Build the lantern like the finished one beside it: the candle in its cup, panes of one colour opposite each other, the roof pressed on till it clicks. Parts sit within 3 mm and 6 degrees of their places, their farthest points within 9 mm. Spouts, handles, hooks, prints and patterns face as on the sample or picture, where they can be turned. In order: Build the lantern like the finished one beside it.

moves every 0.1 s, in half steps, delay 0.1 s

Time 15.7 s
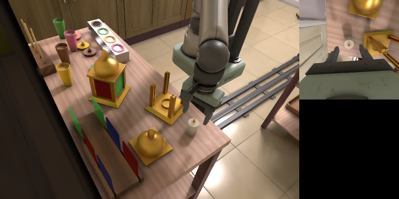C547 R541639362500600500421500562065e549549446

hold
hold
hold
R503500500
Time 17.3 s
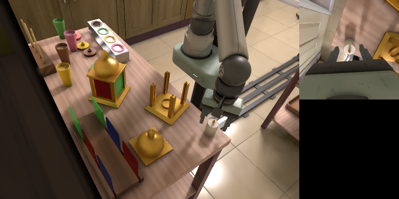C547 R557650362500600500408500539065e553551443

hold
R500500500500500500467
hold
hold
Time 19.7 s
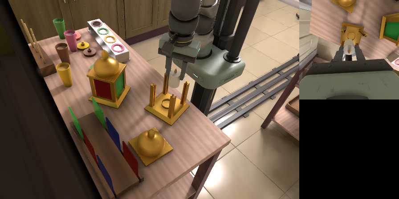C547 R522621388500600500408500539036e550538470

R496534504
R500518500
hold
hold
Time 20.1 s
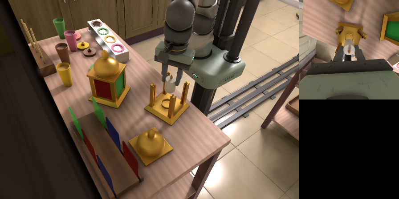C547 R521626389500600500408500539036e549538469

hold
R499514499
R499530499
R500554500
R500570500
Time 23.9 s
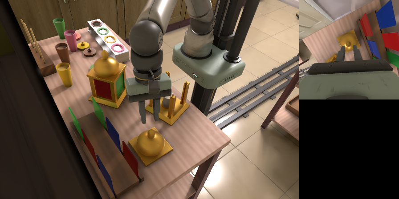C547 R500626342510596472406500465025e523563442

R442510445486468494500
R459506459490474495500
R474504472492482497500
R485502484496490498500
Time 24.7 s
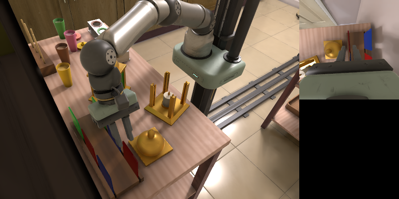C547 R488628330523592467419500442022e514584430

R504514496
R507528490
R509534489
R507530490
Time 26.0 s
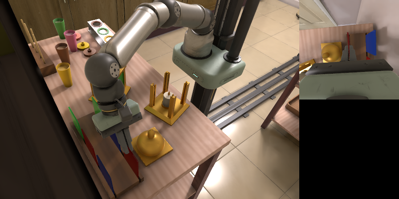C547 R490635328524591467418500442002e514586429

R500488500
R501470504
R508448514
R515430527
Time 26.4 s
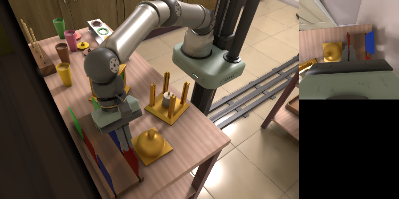C547 R490629329524591467418500442002e515583430

R521418543500498500500
R527414554500496500500
R531416565500494500500
R535424569500494500500
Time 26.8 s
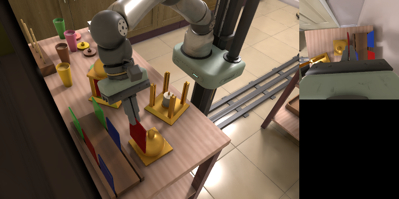C547 R496610340524591467420499440002e518566442

R539442579501492499500
R544460588501488499500
R547478593501488499500
R548492595500486500500
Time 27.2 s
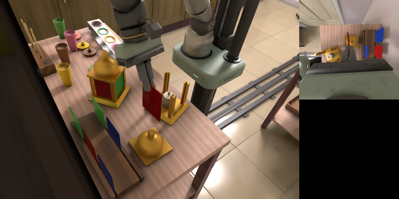C547 R506601359527591469425500434002e525549461

R548500598500486500500
R550500599501486499500
R550498599501486499500
R548500595501486499500
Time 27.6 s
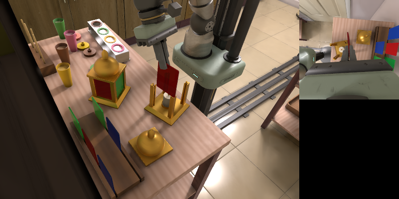C547 R517601381530591471432499427002e538538479

R544500588501486499500
R539502579501488501500
R526512550501492501500
R512518522501496499500
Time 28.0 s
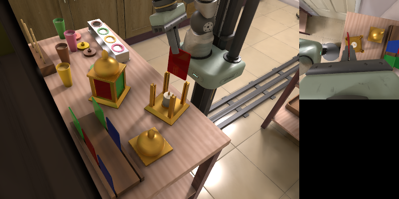C547 R525602397531591474438499422002e553533488

R500514506
hold
hold
hold
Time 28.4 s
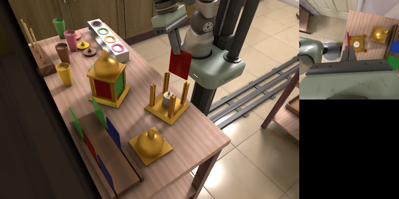C547 R525604398533591475438500421002e553533488

R499506499
R499514499
R500520500500498500500
R500522500
R500524500
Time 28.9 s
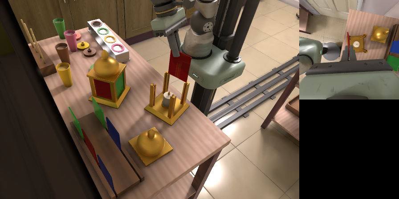C547 R525607398533591475439500421002e552533487

R500530500
R500544500
R500558500
R500564500
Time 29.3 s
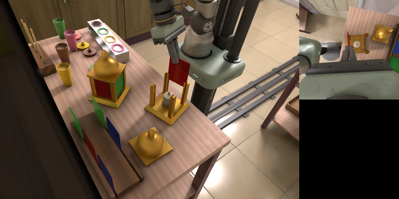C547 R525615398533591475439500421002e549534486

R500562500
R500554500
R500544500
R500532500
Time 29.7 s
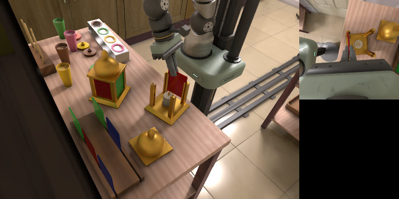C547 R525628398533591475439500421002e544535484

R500520500
R500510500
hold
hold
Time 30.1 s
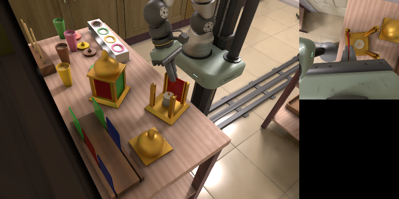C547 R525632398533591475439500421002e543536483

R499500501500500500520
hold
R500500500
hold
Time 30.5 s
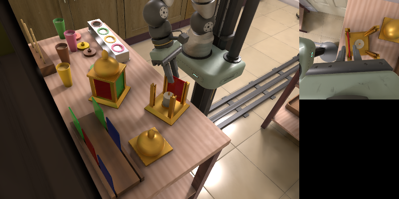C547 R525632398533591475439500421022e543536483

R499494501
R494482505
R484464507500504500500
R472446505500508500500
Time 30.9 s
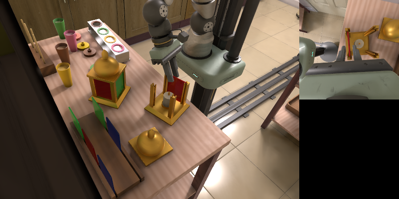C547 R524629399533591475439500421022e545535485

R459450486500520500508
R449476458500538500500
R444500438500550500509
R441508432500552500500
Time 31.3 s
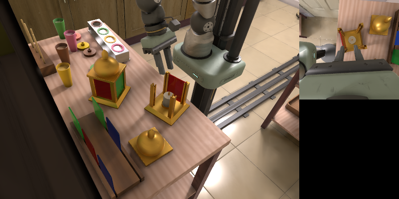C547 R514621393526591469423500436038e542536483

R444508432500552500507
R442508431499554501500
R442506433499554501507
R442506433499552501500
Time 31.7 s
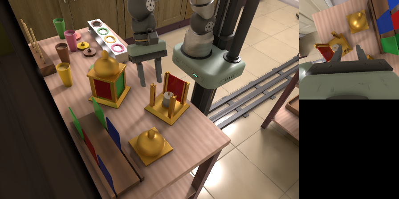C547 R502623378512591461404500471052e535540475

R442508433500552500507
R441508435500554500500
R441508435499554501508
R442506436499552501500
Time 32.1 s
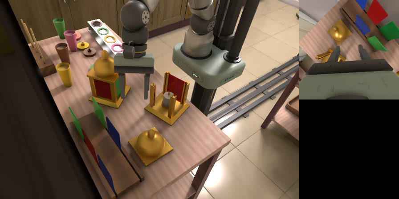C547 R488625363496591460401501512067e531546462

R442508436501552501507
R441508438501554501500
R444508438499554501507
R442506439499552501500
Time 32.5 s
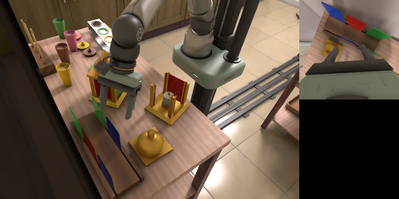C547 R475626349480592465413500550081e530556446

R446506443500548500505
R455508449500544500500
R464504462499534501500
R477502475499522501500
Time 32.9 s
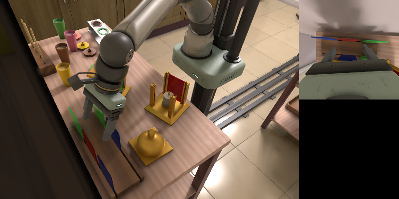C547 R465628338469592474436500577086e527572430

R488500487499512501500
hold
hold
hold
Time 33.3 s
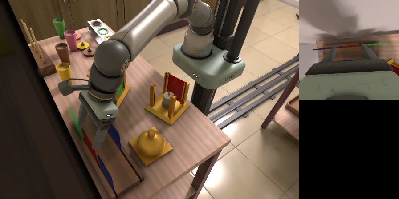C547 R462628335467591476442500582086e527576428

R496508498
R493518496
R492520494
R493516496
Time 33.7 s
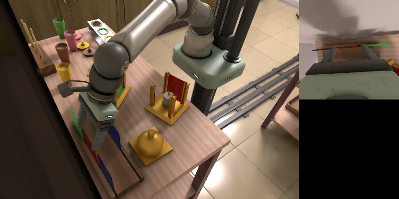C547 R461630335467591476442500582086e526578427

R496510498
hold
hold
R500500500500500500484
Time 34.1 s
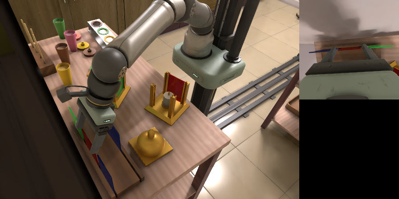C547 R461632334467591476442500582086e525578426

hold
hold
hold
R500500500500500500493
hold
R500500500500500500504
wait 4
R500488500
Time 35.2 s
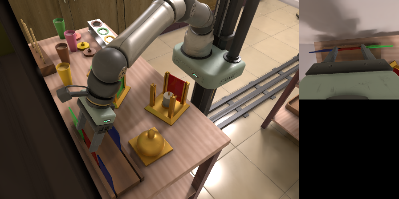C547 R460632334467591476442500582075e525578426

R503474500
R510454507500498500500
R519436518
R532422528500498500500
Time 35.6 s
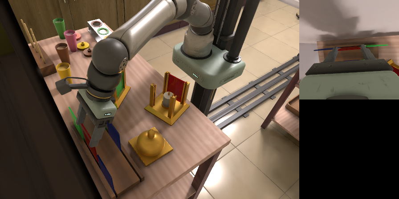C547 R463623336467591476441500581075e527574429

R541420535501496499500
R547422541501496499500
R550426544500496500500
R558436550500494500500
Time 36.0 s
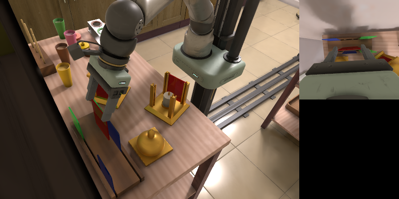C547 R473605344468591475439500579075e535559439

R566452556500490500500
R572470561500488500500
R575486564501488499500
R576494566501486499500
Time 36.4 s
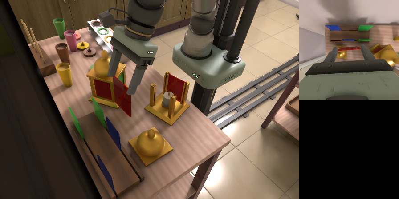C547 R488598358470591472433501574075e545544456

R577498564500486500500
R577500564500486500500
R575502564501486499500
R569502558501486499500
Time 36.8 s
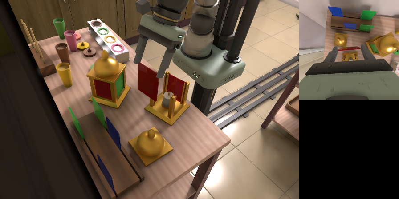C547 R505598372473591468425501566075e555536474

R560504548501490499500
R536512529501494499500
R515518513
R503514503
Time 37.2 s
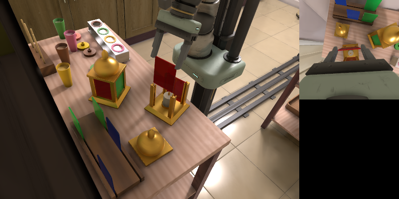C547 R514600379475591467421501562075e559533483

hold
hold
hold
R500508500
R500516500501500499500
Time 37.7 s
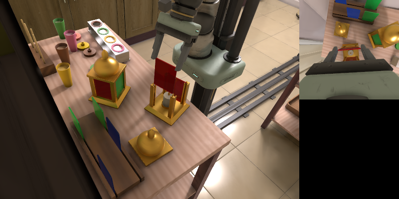C547 R514601379475591468421501562075e559534482

R500520500
R500524500
R500532500
R500540500
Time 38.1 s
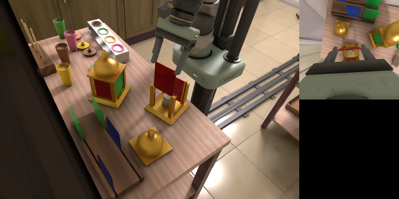C547 R514606379476592468421501562075e558534481

R500554500
R500566500
R500566500
R500554500
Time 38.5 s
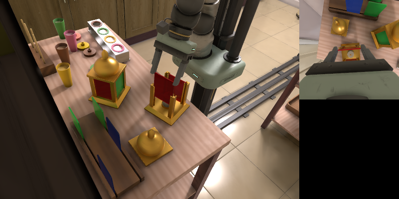C547 R514619379476592468421501562075e557535478

R501538501
R500524500
R500510500
hold
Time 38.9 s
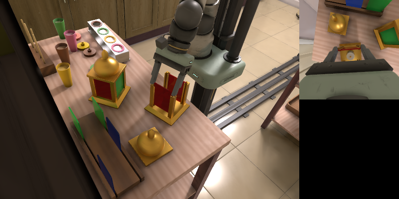C547 R514626379476592468421501562075e556535476

hold
R500500500500500500513
hold
hold
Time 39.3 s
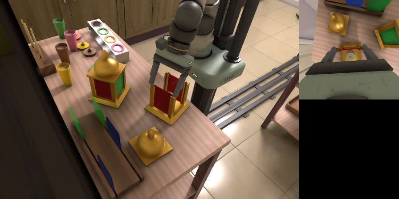C547 R514626379476592468421501562088e556535476

hold
R500498500
R500486500
R496476498503498500493
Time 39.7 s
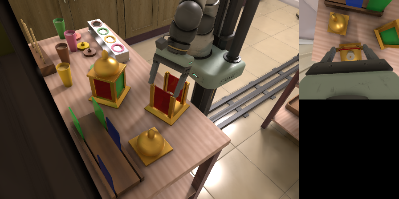C547 R514625379476592468421501562088e556535476

R480476494506486497500
R462484489509472495483
R445496483510460493500
R438508481513452493490
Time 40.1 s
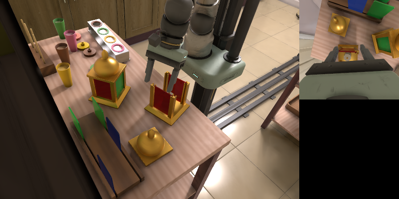C547 R507622377485594470411500545071e551537472

R433512481514450495500
R433512481514450498490
R433514481514450498500
R431514483516450499491
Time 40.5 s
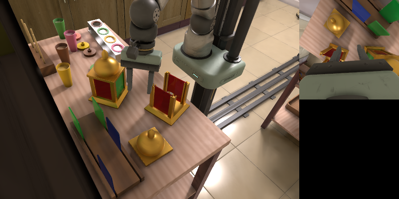C547 R492624373498597478400500509051e537544461

R430512484516450502500
R431512483516450502490
R431512483514450503500
R430514484514450506493
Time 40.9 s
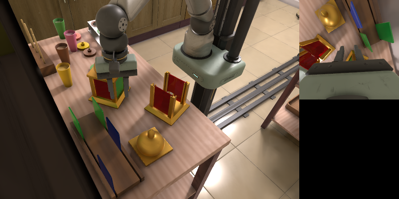C547 R476627369504599490405500470032e523556450

R437510486513456507500
R445510486511462506497
R461506490507474504500
R476504495504484504500
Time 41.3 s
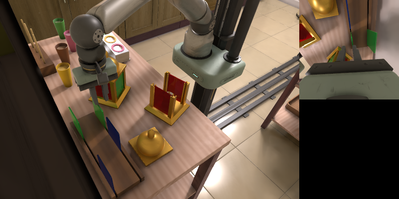C547 R464629366501600499417501444022e515569442

R490500498
hold
R500500500500500500500
hold
R501504499
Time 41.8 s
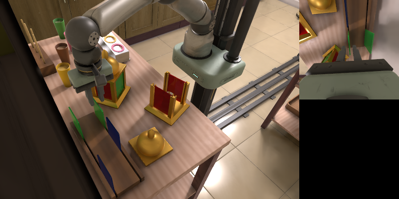C547 R463629366500600500419500442022e514570441

R500516500
R500528500
R500532500
R500530500
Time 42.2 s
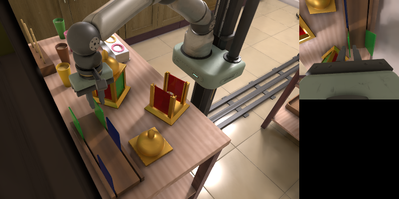C547 R463634366500600500419500442022e514571441

R500518500
hold
R500500500
R500500500500500500478
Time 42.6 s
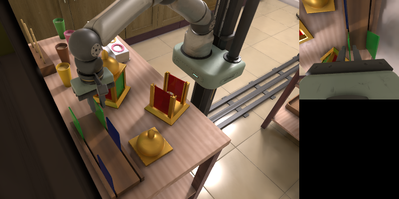C547 R463637366500600500419500442022e514571441

hold
hold
hold
hold
hold
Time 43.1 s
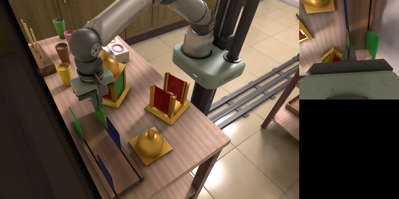C547 R463637366500600500419500442002e514571441

R500488500
R501472501
R513452502500502500500
R527436505500506500500
